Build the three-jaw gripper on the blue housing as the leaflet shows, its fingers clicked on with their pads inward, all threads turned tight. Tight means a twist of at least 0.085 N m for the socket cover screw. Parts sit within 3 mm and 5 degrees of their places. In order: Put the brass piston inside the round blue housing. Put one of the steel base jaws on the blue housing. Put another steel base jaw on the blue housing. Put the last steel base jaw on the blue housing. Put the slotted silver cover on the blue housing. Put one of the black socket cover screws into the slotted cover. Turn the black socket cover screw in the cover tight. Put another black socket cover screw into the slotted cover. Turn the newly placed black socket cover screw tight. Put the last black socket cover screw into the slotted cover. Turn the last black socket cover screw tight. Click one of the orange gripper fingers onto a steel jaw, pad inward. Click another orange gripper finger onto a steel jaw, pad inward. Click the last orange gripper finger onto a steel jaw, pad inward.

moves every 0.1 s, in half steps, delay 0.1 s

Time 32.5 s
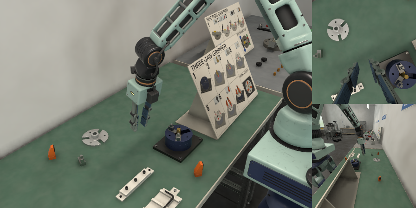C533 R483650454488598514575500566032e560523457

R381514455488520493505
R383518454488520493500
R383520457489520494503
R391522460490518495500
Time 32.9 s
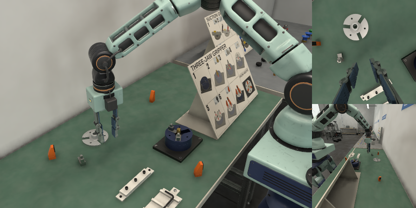C533 R457654444498600505584499554039e538541457

R404524464490516498500
R429524476494510500500
R457522489
R479512495
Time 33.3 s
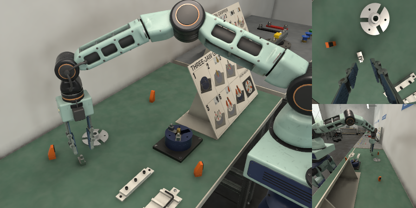C533 R439659437502600499589498545040e521561449

hold
hold
hold
hold
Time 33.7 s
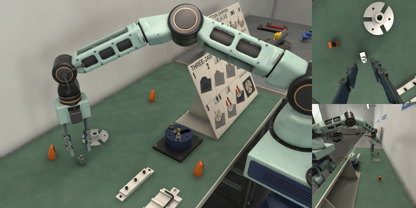C533 R438660436501600500589499545040e520563447

hold
R500520503501500501490
R498542504501500501486
R499546501
R499536501
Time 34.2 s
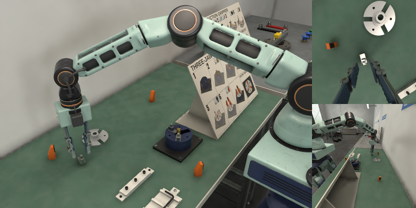C533 R438664437500600500589500545029e519565448

R501520501
R501510501
hold
hold
